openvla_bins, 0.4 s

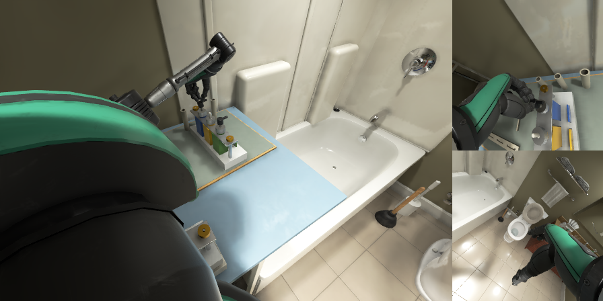R 584 115 -82, 2 73 69, 76 -46 46, 96, tips 15 -12 123, 21 106 124, 4 106 125, -13 107 122, -28 104 102. L -103 -206 714, -2 71 70, 91 31 -28, 5, tips 15 -36 124, 24 -56 125, 6 -56 125, -10 -40 66, -21 -39 59. Base. Head 50 42. Camera 554, -3 -73 -69

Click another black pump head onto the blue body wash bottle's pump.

128 128 128 128 128 128 255 128 128 128 128 128 128 128 128 128 128 128 128 128 128 128 129 132 132 128 128 128 8 128 127 128 128 129 128 128 129 128 128 128 128 128 128 128 128 128 128 128 128
